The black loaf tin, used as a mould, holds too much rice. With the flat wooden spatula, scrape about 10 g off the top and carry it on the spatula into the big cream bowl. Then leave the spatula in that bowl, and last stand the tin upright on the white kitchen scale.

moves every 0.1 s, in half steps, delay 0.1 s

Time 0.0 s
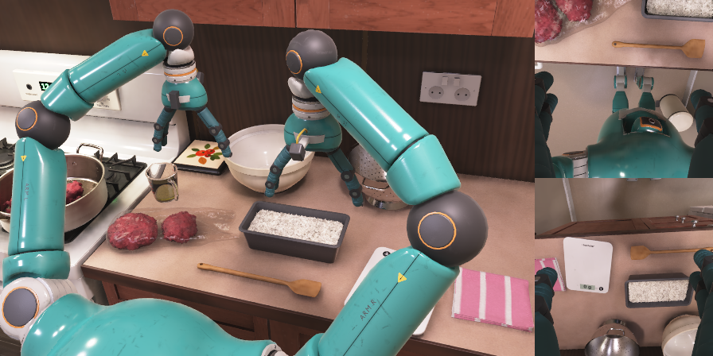C533 R512623425499600500406499534126t500425646i512574647m488574647e549602371 L455626474500600499594499467126t500575645i512426647m488426647e391603460

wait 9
R503502501500498500500 L500502500500498500500t500499500i500501500m500501500
R514510503504488500500 L502514499500488500500t500491500i500509500m500509500
R527518504512478500500 L504528500500478500500t500488500i500512500m500512500
R537524505514470500500 L509538499500468500500t500489500i500511500m500511500
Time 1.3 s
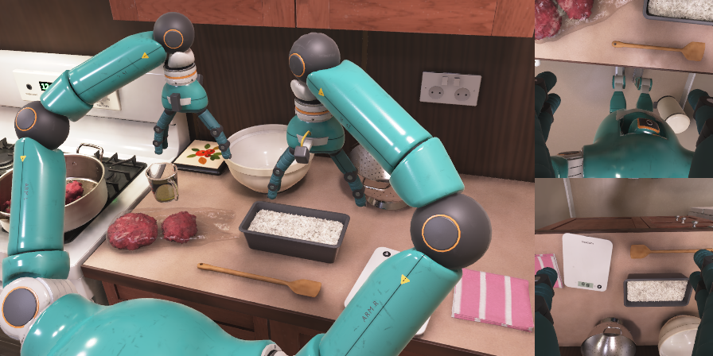C533 R513624426500600502405499530126t500425646i512574647m488574647e550602371 L455627474500600499596499471126t500573646i512429647m488429647e390603460

R540526507514466500500 L508544497500464500500t500492500i500511500m500511500
R540528507515464497500 L506546498500462500500t500493500i500511500m500511500
R540528507515464497500 L506546498500462500500t500494500i500511500m500511500
R540528507516464499500 L508546497500462500500t500494500i500511500m500511500
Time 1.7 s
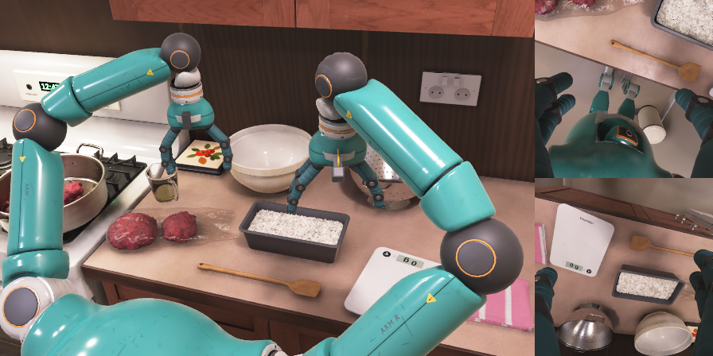C533 R522630427498599514400498503126t500425646i512574647m488574647e559609366 L456637474500600500600500500096t500559646i512446647m488446647e388604461

R540528507514466500500 L508546497500462500500t500494500i500511497m500511497
R538526507513468499500 L509546499500462500500t500493499i500511492m500511492e493500500
R530520506512474500500 L509546499500462500500t500492500i500512487m500512487
R517512504507484500500 L508544497502462499500t500491497i500512487m500512487
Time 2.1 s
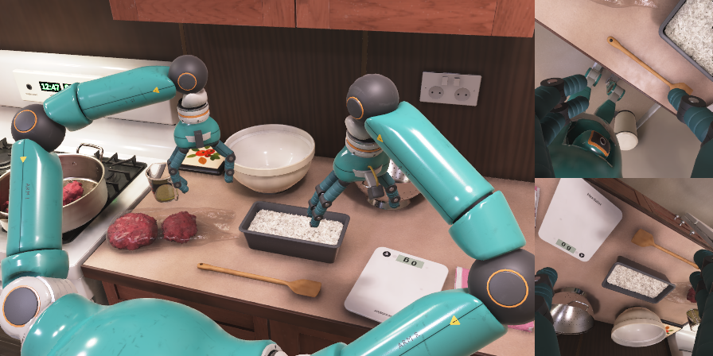C533 R531636429494597523403499478126t500425646i512574647m488574647e567617361 L458647473500600500596500528074t500551646i512460642m488460642e387605462

L506546498502462499500t500491494i500511491m500511491
R500500500 L506546498499462498500t500491491i500510496m500510496e499516513
L506546498499462498500t500489487i500508498m500508498e501520516
L509546499500462500500t500489489
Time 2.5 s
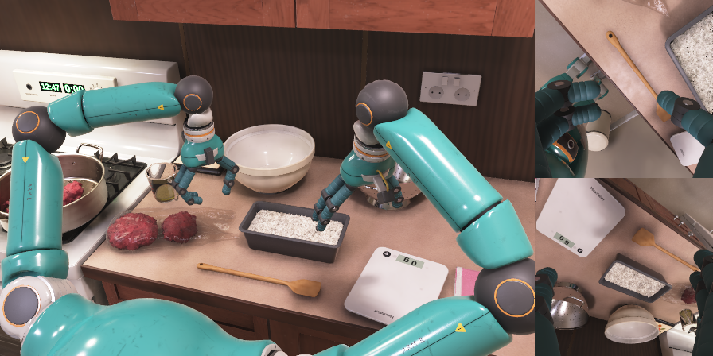C533 R532637429493597525404500473126t500425646i512574647m488574647e569620360 L460656473500600500586500551051t500541640i512472631m488472631e386607463

L508544497500464500500t500491493i500503500m500503500
L508546497500464500500t500493497
L506548498500462500500t500495499
L506554498500462500500t500495500
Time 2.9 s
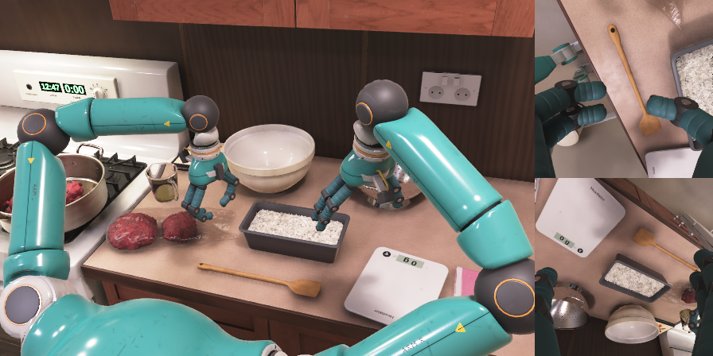C533 R532637429493597525404500473126t500425646i512574647m488574647e569620360 L462667472500600500566500575033t500528629i512477631m488477631e387609465

L508560497500464500500t500495500i500501499m500501499
L508566497500466500500t500493499i500503499m500503499
L506572498500468500500t500499500i500502500m500502500
L504572500500476500500i500500501m500500501e514512510
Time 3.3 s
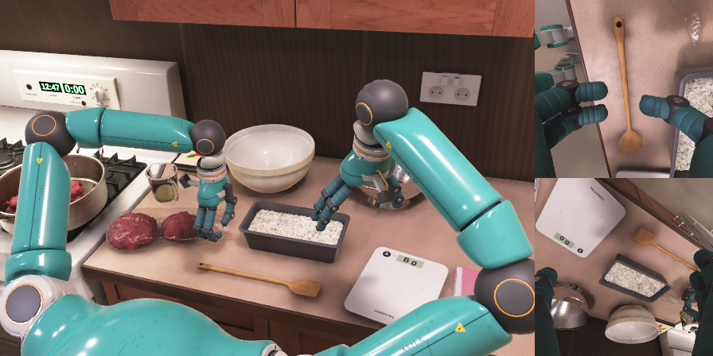C533 R532637429493597525404500473126t500425646i512574647m488574647e569620360 L463679472500600500546500589027t500522629i512478630m488478630e389612467

L503570501502484499500
L503564501502492499500i500499500m500499500
L500560500
L500550500
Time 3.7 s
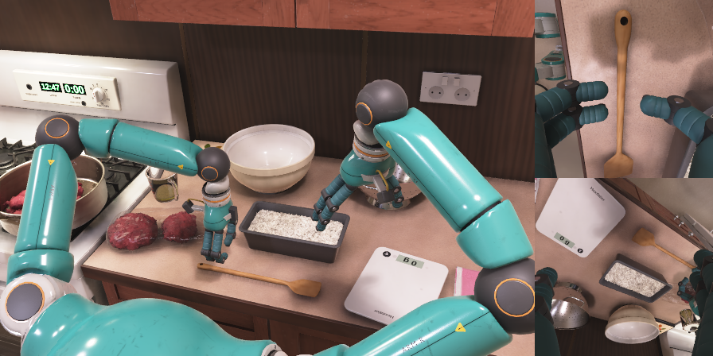C533 R532637429493597525404500473126t500425646i512574647m488574647e569619360 L464696471500600500534500594027t500523629i512479631m488479631e392615470

L500542500
L500524500
hold
hold
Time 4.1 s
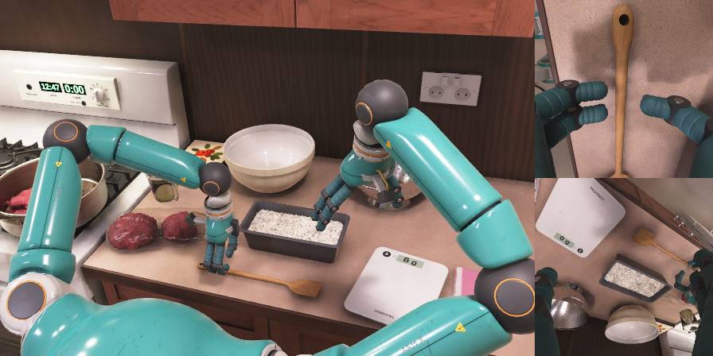C533 R532637429493597525404500473126t500425646i512574647m488574647e569619360 L464703471500600500534500594028t500523629i512478631m488478631e394619472

hold
L500500500500498500500
L500506500
L497510499
L497512499499500498500
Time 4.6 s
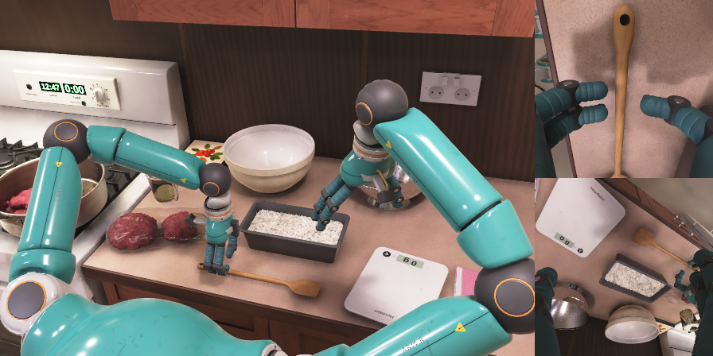C533 R532637429493597525404500473126t500425646i512574647m488574647e569619360 L463704471500600500533500594028t500523629i512478631m488478631e394619472

L498512501
L498512501
L500512500
L500512500
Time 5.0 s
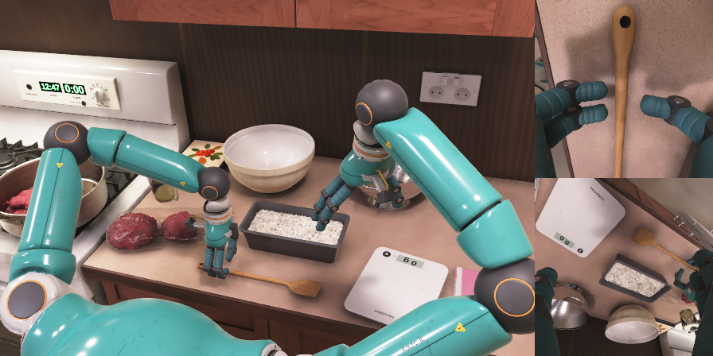C533 R532637429493597525404500473126t500425646i512574647m488574647e569619360 L463706472501600500533500594028t500523629i512478631m488478631e393620473

L500512500
L500512500
L500510500
L500510500
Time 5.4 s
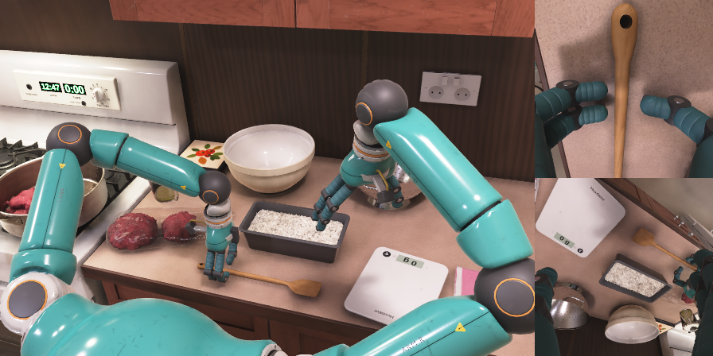C533 R532637429493597525404500473126t500425646i512574647m488574647e569619360 L463709471500600500533500594028t500523629i512478631m488478631e394621474

L500512500
L500512500e506498498
L500500500e500500500
Li500499501m500499501
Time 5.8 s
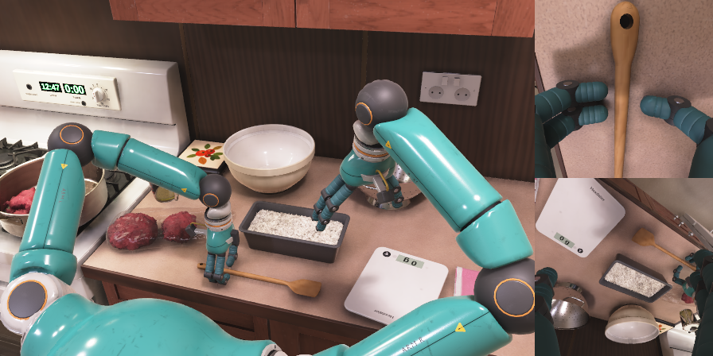C533 R532637429493597525404500473126t500425646i512574647m488574647e569620360 L463710471500600500533500594027t500523629i512479630m488479630e395621474

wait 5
L500502500
L500504500
hold
hold
Lt500495500i500505500m500505500
hold
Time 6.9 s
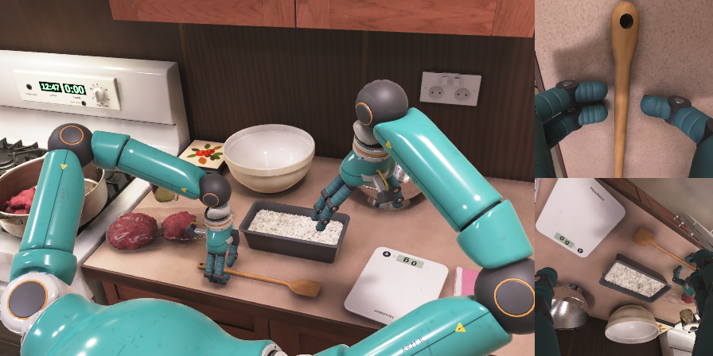C533 R532637429493597525404500473126t500425646i512574647m488574647e569619360 L463710471501600500533500594028t500523629i512478630m488478630e394622474

hold
Lt500497501i500504501m500504501
Li500504501m500504501
Lt500497500i500504500m500504500
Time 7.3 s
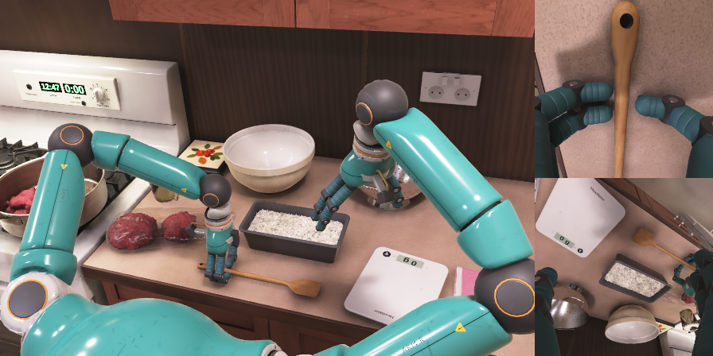C533 R532637429493597525404500473126t500425646i512574647m488574647e569619360 L463710471501600500533500594018t500518629i512483630m488483630e394622474

Lt500497500i500505500m500505500
Lt500496500i500505500m500505500
L500504500i500505500m500505500
Lt500501500i500499500m500500501
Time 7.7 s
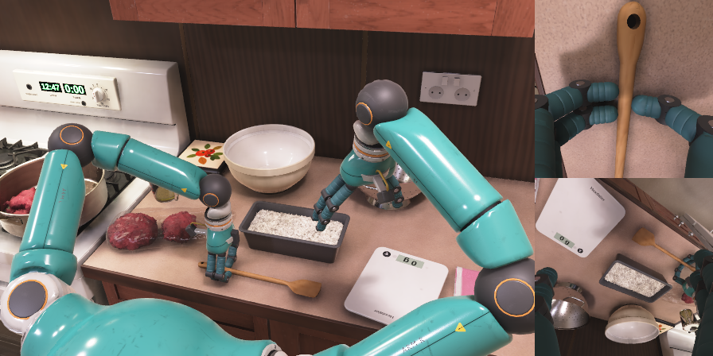C533 R532637429493597525404500473126t500425646i512574647m488574647e569619360 L463710471501600500533500594010t500515629i512488630m488488630e394622474

Lt500494496i500505497m500505497
Lt500487491i500510494m500510494
Lt500482487i500515491m500514491
Lt500483489
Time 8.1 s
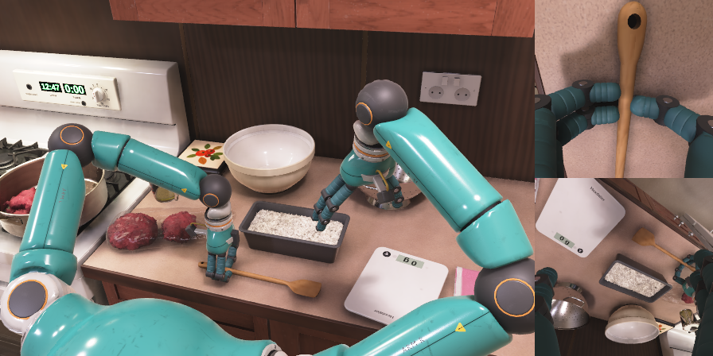C533 R532637429493597525404500473126t500425646i512574647m488574647e569620360 L463710471501600500533500594007t500514628i512490630m488490630e394622474

L500492500i500515492m500515492
L500474500t500483490
L498452504
L497432509503500501500m500515491
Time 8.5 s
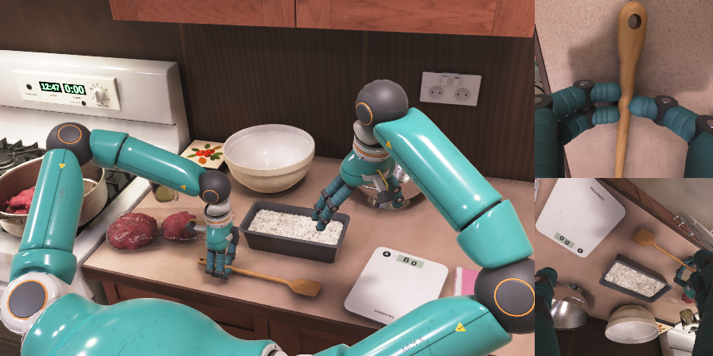C533 R532637429493597525404500473126t500425646i512574647m488574647e569620360 L463708471500600500533500594005t500512628i512491630m488490630e394621474

L490418521508500502500
L482412538513500501500
L475416554517502504500
L470424565518502505500e479472478
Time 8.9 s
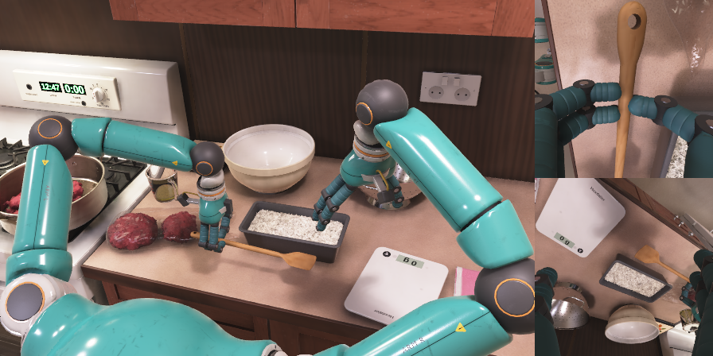C533 R532637429493597525404500473126t500425646i512574647m488574647e569619360 L460689478500600507533494594005t500512628i512490630m488490630e388615470

L467436574518502510500
L463450583518502512500
L461462590516502514500
L460466593517502515500
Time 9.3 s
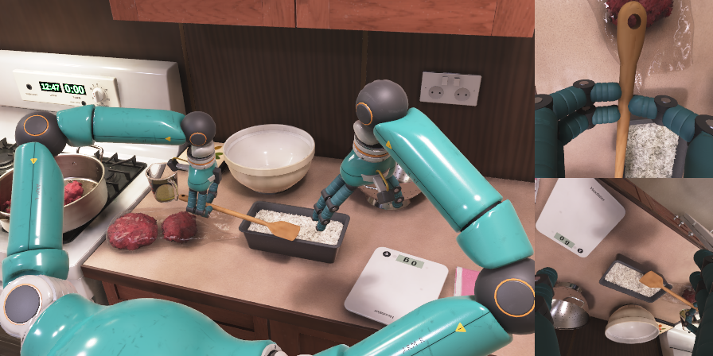C533 R532637429493597525404500473126t500425646i512574647m488574647e569619360 L454677492494598518536485592005t500512628i512490630m488490630e385611466

L464470588516502518500
L470472579517500520500
L482478557515500519500
L499488527513502520500
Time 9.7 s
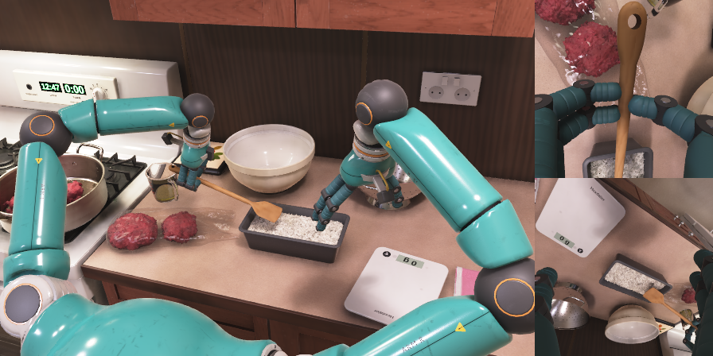C533 R532637429493597525404500473126t500425646i512574647m488574647e569619360 L445670513480593531539479590005t500512628i512490630m488490630e386611467

L507496507508500516500
hold
L502500499501500502500
hold
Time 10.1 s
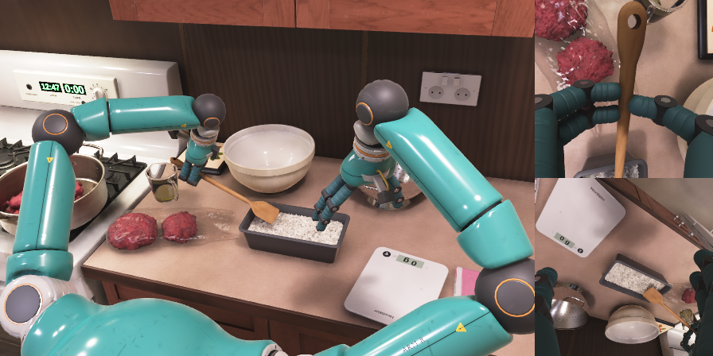C533 R532637429493597525404500473126t500425646i512574647m488574647e569619360 L445669515472589535541478588005t500512628i512491630m488490630e393611467

L500500500i500515491m500516490
L506506498
L513516494499498498500e512500500
L521524489496496498500e520502501
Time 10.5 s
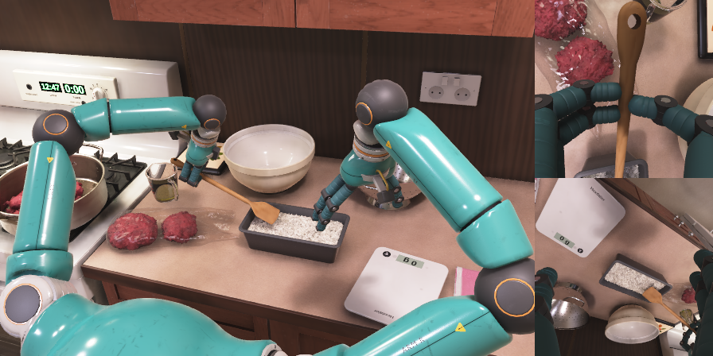C533 R532637429493597525404500473126t500425646i512574647m488574647e569619360 L446669515472589535542478588005t500512628i512491630m488490630e393611467

L526528485496496498500
L529528486496496498500
L528524489
L527518490498498497500
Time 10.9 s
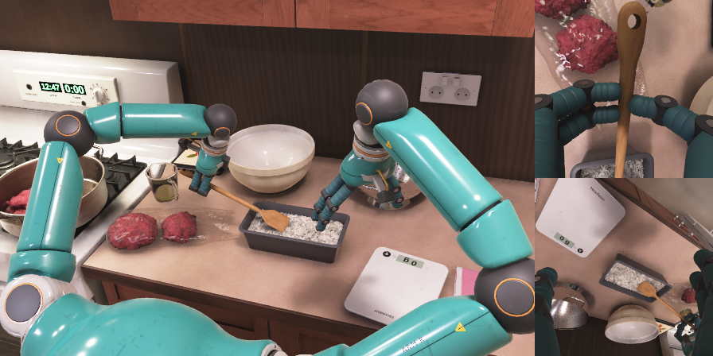C533 R532637429493597525404500473126t500425646i512574647m488574647e569619360 L452676512472591532539480590005t500512628i512491630m488490630e398612468

L527514490
L527514490501500497500
L527514490
L527514490498502497500
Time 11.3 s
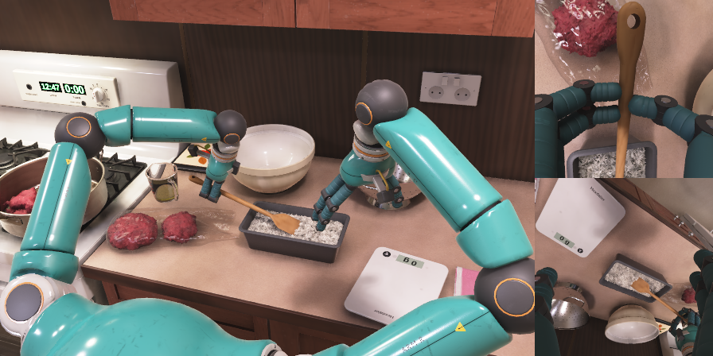C533 R532637429493597525404500473126t500425646i512574647m488574647e569619360 L457679510473591531538480590005t500512629i512491630m488490630e402614468

L528514491498500497500
L526514493500500496500
L523512492
L516510492499500498500
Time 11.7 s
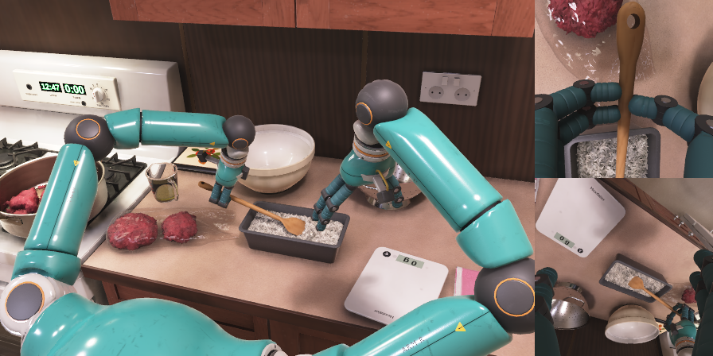C533 R532637429493597525404500473126t500425646i512574647m488574647e569619360 L463682508476592531537479590005t500512629i512491630m488491630e406615469

hold
hold
hold
hold
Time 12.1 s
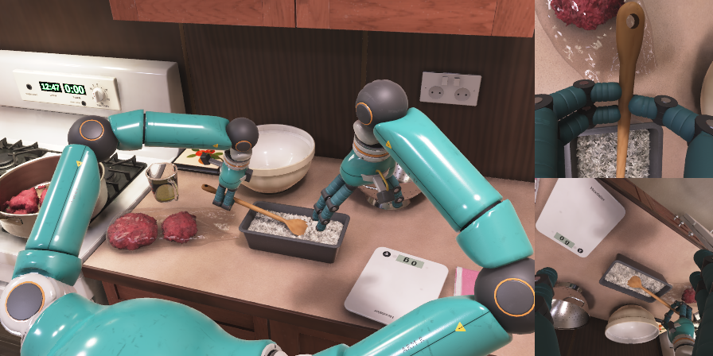C533 R532637429493597525404500473126t500425646i512574647m488574647e569619360 L465683507476592530537480591005t500512629i512490630m488491630e408616469

hold
hold
hold
L508504497
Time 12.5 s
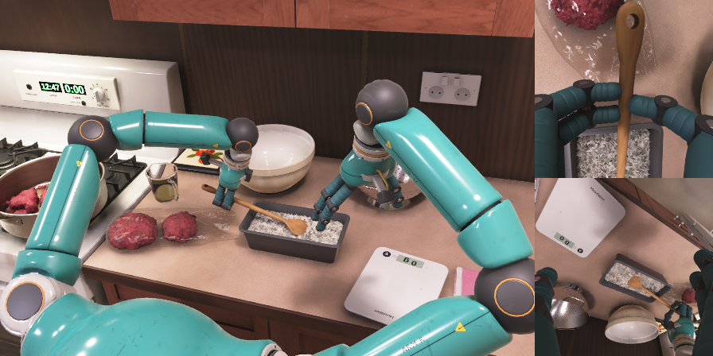C533 R532637429493597525404500473126t500425646i512574647m488574647e569619360 L464683507476592530537480591005t500512629i512490630m488491630e408616469

L516508495
L520512494
L520510494
L512506497
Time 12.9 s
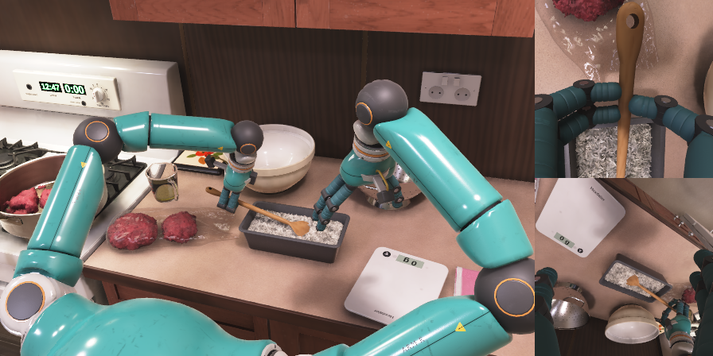C533 R532637429493597525404500473126t500425646i512574647m488574647e569619360 L468685506476592530537480591005t500512629i512490630m488491630e410617469

hold
hold
hold
hold
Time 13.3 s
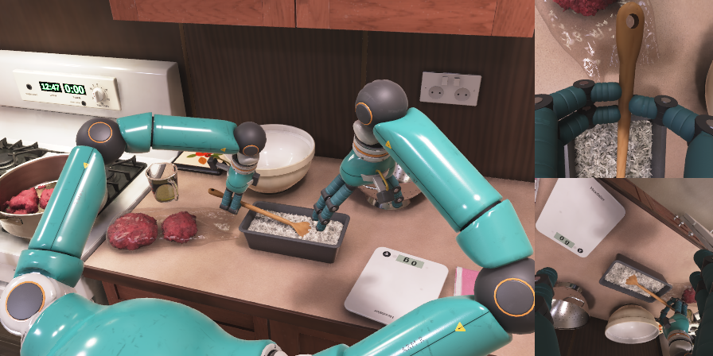C533 R532637429493597525404500473126t500425646i512574647m488574647e569619360 L468685506477592530537480591005t500512629i512490630m488491630e411617469

hold
hold
hold
L502504499497500495500
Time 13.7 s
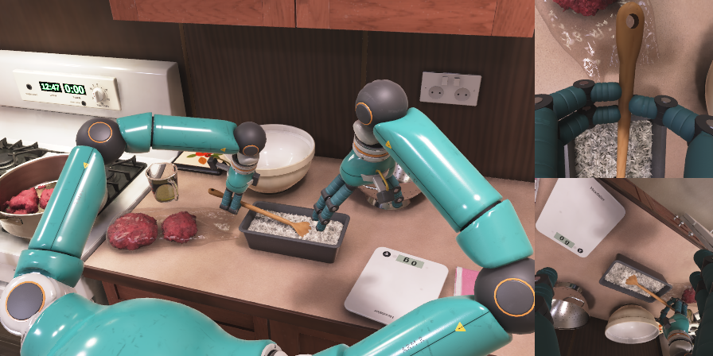C533 R532637429493597525404500473126t500425646i512574647m488574647e569619360 L468685506477592530537480591005t500512629i512490630m488491630e411617469

L502506499495500489500t500484490i500515490m500515490
L498510501495500484500
L495510503494500483500
L494510502494500483500
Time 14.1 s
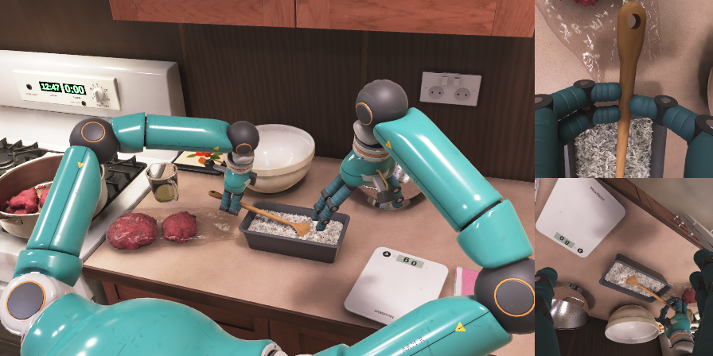C533 R532637429493597525404500473126t500425646i512574647m488574647e569619360 L469687506485595527536480591005t500512629i512491630m488491630e408618470

L496508500492500481500
L496506500493500478500e458502506
L495506503493500478500m500516489
L495504503492500481500
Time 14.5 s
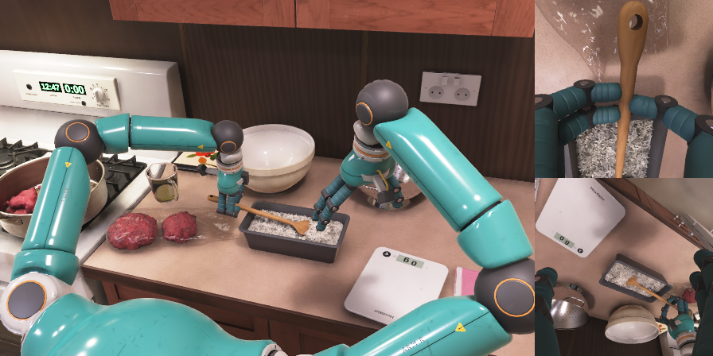C533 R532637429493597525404500473126t500425646i512574647m488574647e569620360 L468689506499597522532479592005t500513629i512491630m488491630e399619472

L494504502492500481500
L496504500494500483500
L498504501495500484500
hold
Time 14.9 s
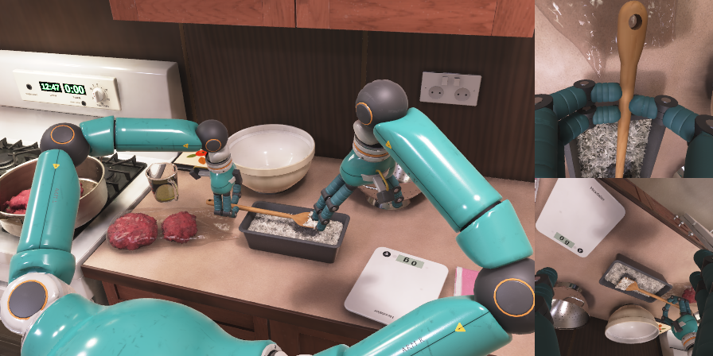C533 R532637429493597525404500473126t500425646i512574647m488574647e569620360 L467690507511598518530480593005t500513629i512491630m488491630e391621474

L500502500498500497500
hold
hold
hold
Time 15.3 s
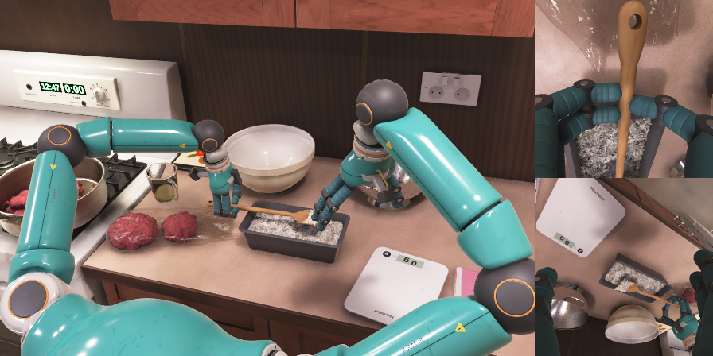C533 R532637429493597525404500473126t500425646i512574647m488574647e569620360 L467690507514598516529480594005t500513629i512491630m488491630e389622474

hold
hold
hold
hold
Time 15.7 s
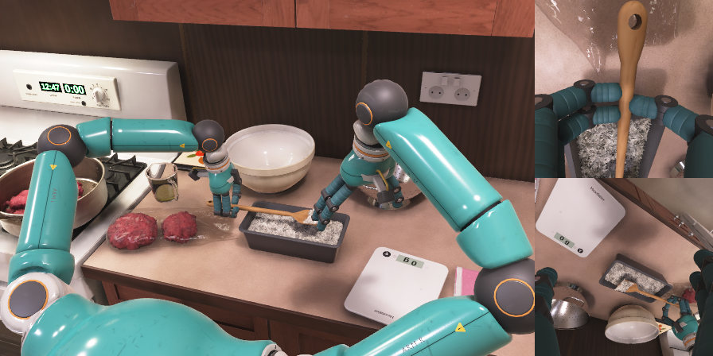C533 R532637429493597525404500473126t500425646i512574647m488574647e569620360 L467690507514598516529480594005t500513629i512491630m488491630e389622474

hold
L496492505
L493484512
L490474518501498497500
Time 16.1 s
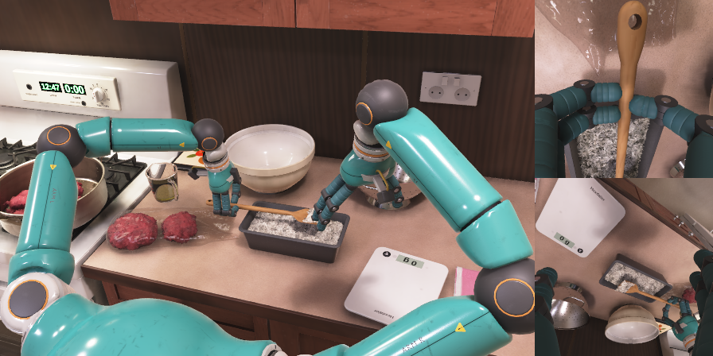C533 R532637429493597525404500473126t500425646i512574647m488574647e569620360 L467689507514598516529480594005t500513629i512491630m488491630e389622474

L487468525500496496500
L482462531500496496500
L479460537499496498500m500516488
L478464543499496498500
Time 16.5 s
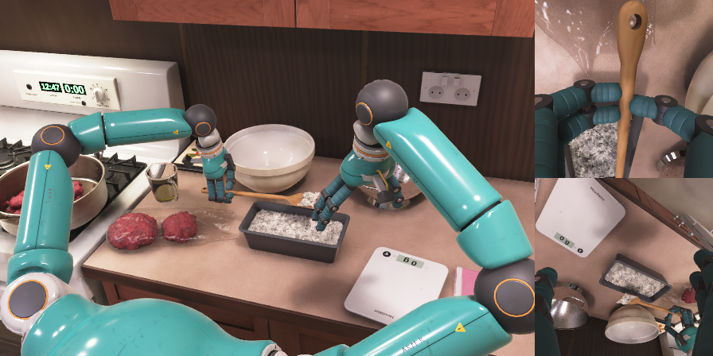C533 R532637429493597525404500473126t500425646i512574647m488574647e569620360 L464683512516597517527480594005t500513629i512491630m488491630e386622473

L476472547501494497500
L472482552501494497500
L469490556500494500500
L470496557500492500500
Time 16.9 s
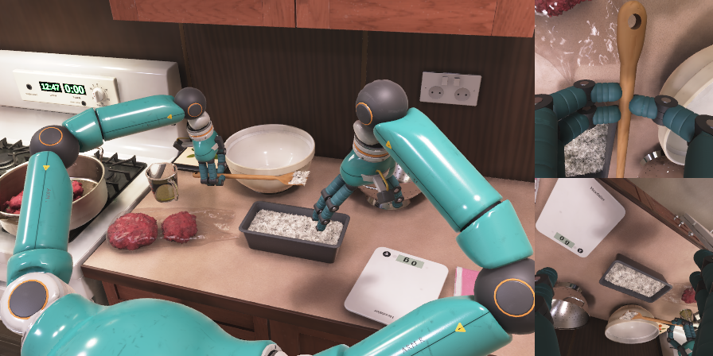C533 R532637429493597525404500473126t500425646i512574647m488574647e569620360 L458676524517597517522480595005t500513629i512491630m488491630e385622474

L470496557501492502500
L470498557501494502500
L470498557503494501500
L470498557502494499500
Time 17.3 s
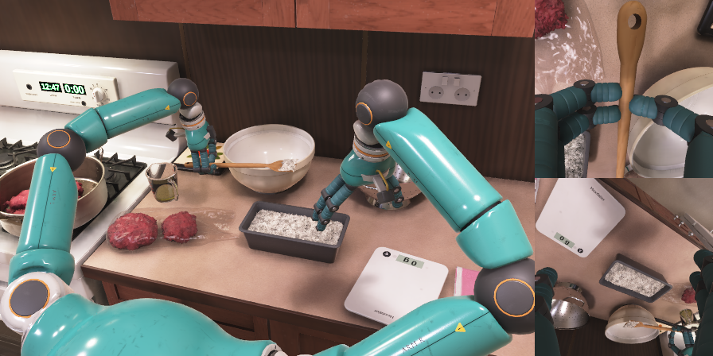C533 R532637429493597525404500473126t500425646i512574647m488574647e569620360 L451676536515597518518480596005t500513629i512491630m488491630e387625475

L470498557500492500500
L472498556501492502500
L474498555503494501500
L476496547502496499500
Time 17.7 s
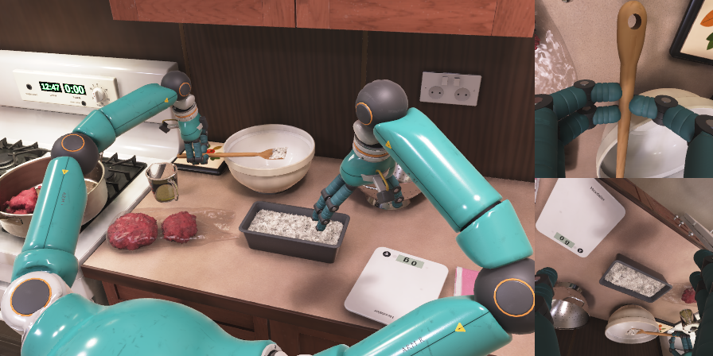C533 R532637429493597525404500473126t500425646i512574647m488574647e569620360 L445675549514597519513479597005t500513629i512491630m488491630e392629477

L480498539500496500500
L488498529501496502500
L493500519i500514492m500516488
L495500510
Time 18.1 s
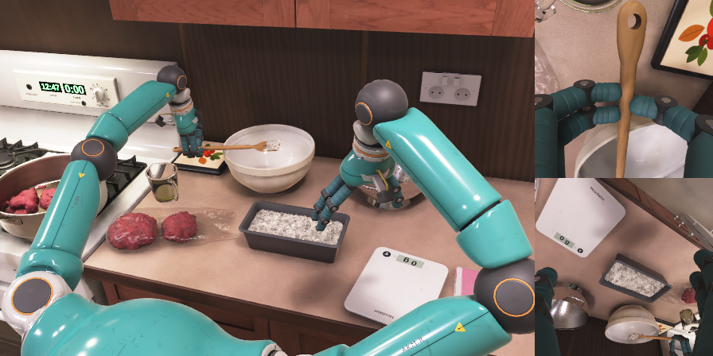C533 R532637429493597525404500473126t500425646i512574647m488574647e569620360 L441675556513597520510479597005t500513629i512491630m488491630e401633479

L496500505500498500500
L500498500
hold
L500498500502500499500
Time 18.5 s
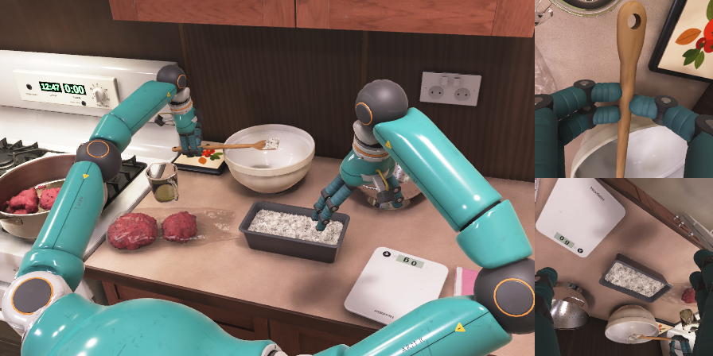C533 R532637429493597525404500473126t500425646i512574647m488574647e569620360 L441675557512597520509479597005t500513629i512491630m488491630e403634479

hold
hold
L507494503507498503500
L513488506513496506500
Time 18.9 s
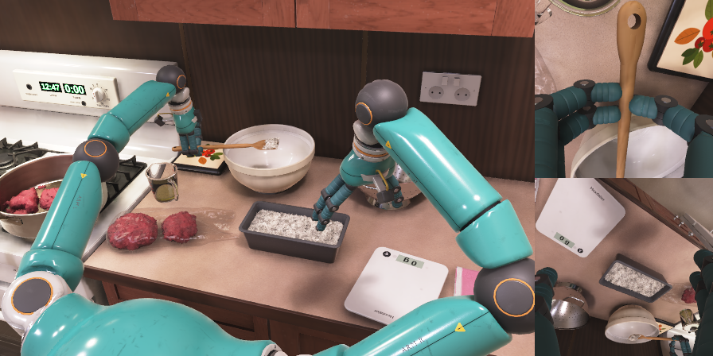C533 R532637429493597525404500473126t500425646i512574647m488574647e569620360 L441675557513597521509478597005t500513629i512491630m488491630e402634479

L514488507520496513500
L514492510525496520500
L514494510527496523500
L514496510528498525500e510474486
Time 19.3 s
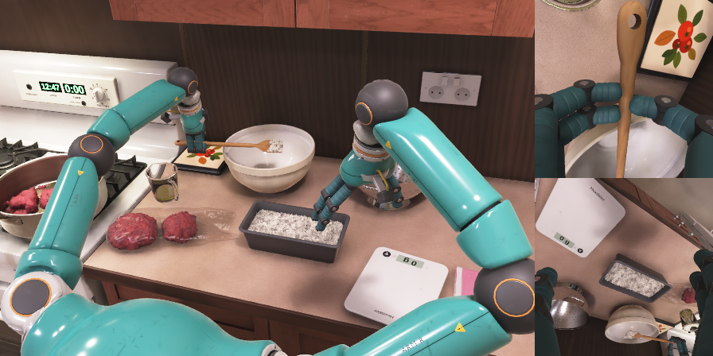C533 R532637429493597525404500473126t500425646i512574647m488574647e569620360 L443673559501593536510464593005t500513629i512491630m488491630e401630477

L513498508528500525500
L515498509525500524500
L518502510524500525500
L521502510525502527500
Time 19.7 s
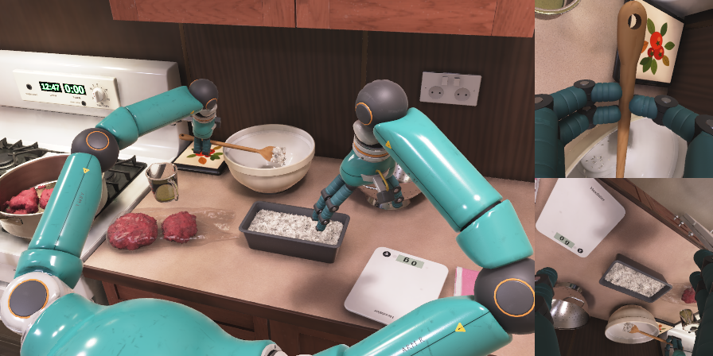C533 R532637429493597525404500473126t500425646i512574647m488574647e569619360 L446672562484583554518449584005t500513629i512491630m488491630e405626475

L520504509522504524500
L517504508519504521500
L514504507515504516500
L516504506513504516500
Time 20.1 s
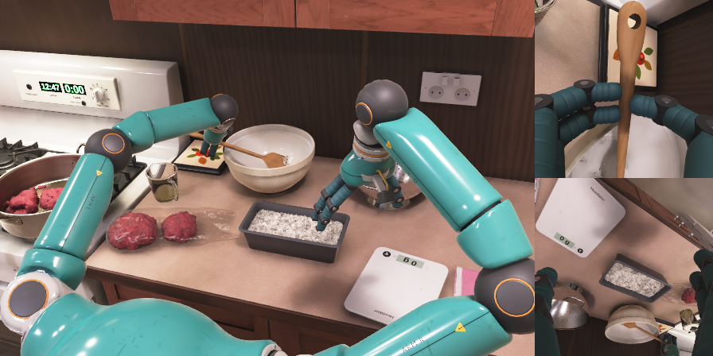C533 R532637429493597525404500473126t500425646i512574647m488574647e569619360 L450673564472570566530441575005t500513629i512491630m488491630e412626474

L515504505511502514500
L513504501509502511500
L506502501504502507500
hold
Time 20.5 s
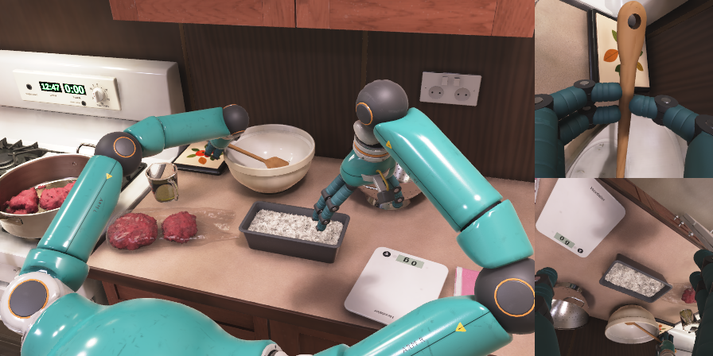C533 R532637429493597525404500473126t500425646i512574647m488574647e569619360 L453673565468562571536438570005t500513629i512491630m488491630e417628473

L500500500
hold
hold
hold
hold
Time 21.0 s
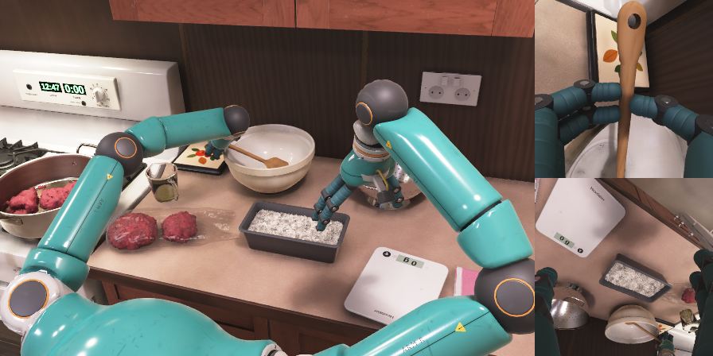C533 R532637429493597525404500473126t500425646i512574647m488574647e569619360 L453673565467561572537439570005t500513629i512491630m488491630e417628473

Rt500507500i500493500m500493500 Lt500491495i500508496m500510494
Rt500512500i500488500m500488500 Lt500499500i500501500m500501500
Rt500511500i500489500m500489500 Lt500501500i500499500m500499500
Rt500509499i500490499m500490499 Lt500502499i500497500m500497500
